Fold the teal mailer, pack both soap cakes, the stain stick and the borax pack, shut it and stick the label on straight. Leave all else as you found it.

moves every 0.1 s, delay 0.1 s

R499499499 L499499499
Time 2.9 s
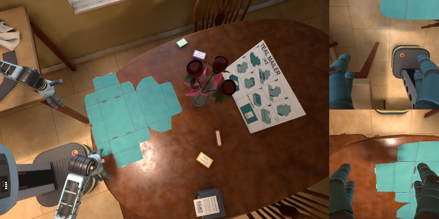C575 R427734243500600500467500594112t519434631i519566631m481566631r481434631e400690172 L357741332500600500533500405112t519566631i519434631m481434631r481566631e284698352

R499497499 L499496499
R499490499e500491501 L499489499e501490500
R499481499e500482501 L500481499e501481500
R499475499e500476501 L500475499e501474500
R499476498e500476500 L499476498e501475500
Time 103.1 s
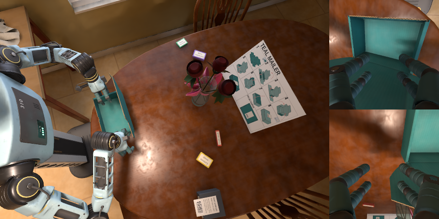C575 R459726266517598505466501594050t518468631i519533631m481533631r481467631e436700194 L426725328515594469462534586050t519533631i519468631m481468631r481532631e360713379

R562453466495500515500e526437491 L500452560527505512500e537428541
R551461472496500512500e519450497 L499460550522504510500e525433532
R531474482 L499474532514502506500e513454520
L499488515507501503500
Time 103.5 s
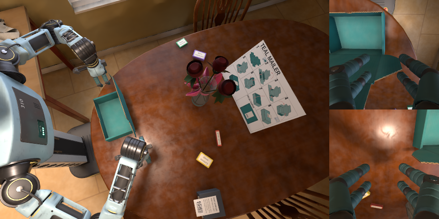C575 R479711256501600500466500594050t518468631i519533631m481533631r481467631e445679190 L427711346502600496466505594050t519533631i519467631m481467631r481533631e373691393

L498496504
hold
hold
hold
hold
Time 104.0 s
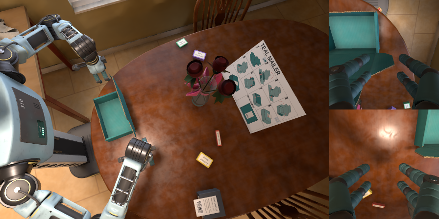C575 R480710255500600499466501594050t518468631i519533631m481533631r481467631e446676190 L426710348500600500466500594050t519533631i519467631m481467631r481533631e374686395

R498500499 L498499500
hold
hold
hold
hold
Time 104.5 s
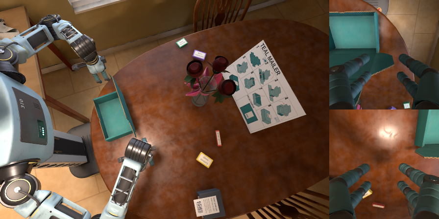C575 R480710255500600499466501594050t518468631i519533631m481533631r481467631e446676190 L426709348500600500466500594050t519533631i519467631m481467631r481533631e374686395

B501500503
B504499513
R499500500 B510499528
B515498544
L500501502 B519498556
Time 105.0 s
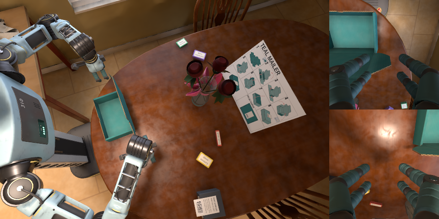C575 R482709259500600500462500593050t518468631i519533631m481533631r481467631e451676194 L425709351500600500463500593050t519533631i519467631m481467631r481533631e372686396

B522498565
B525498572
B526498576
B525498577
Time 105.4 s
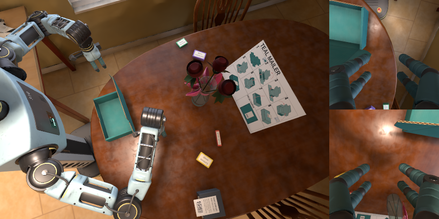C575 R492710286500600500446500584050t518468631i519533631m481533631r481467631e473676215 L419710366500600500447500585050t519533631i519467631m481467631r481533631e358686400

B524498573
B522498567
B520498558
B516498546
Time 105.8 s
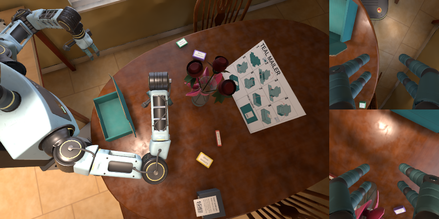C575 R496710318500600499430501571050t518468631i519533631m481533631r481467631e492676244 L408710380500600500430500571050t519533631i519467631m481467631r481533631e341686401

B511499532
B505499517
hold
hold
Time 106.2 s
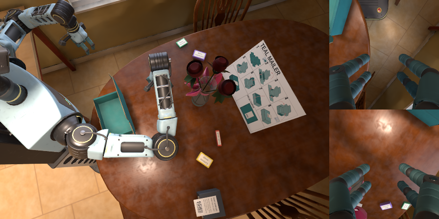C575 R496710334500600499423501563050t518468631i519533631m481533631r481467631e500676260 L402710387500600500423500564050t519533631i519467631m481467631r481533631e333686401

hold
hold
hold
hold
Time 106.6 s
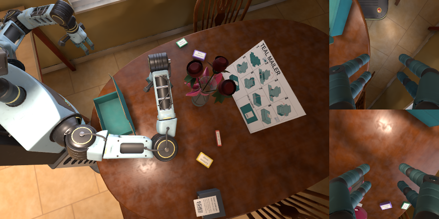C575 R496710333500600500423501564050t518468631i519533631m481533631r481467631e500676260 L401709386500600500423500564050t519533631i519467631m481467631r481533631e333686400

hold
hold
hold
hold
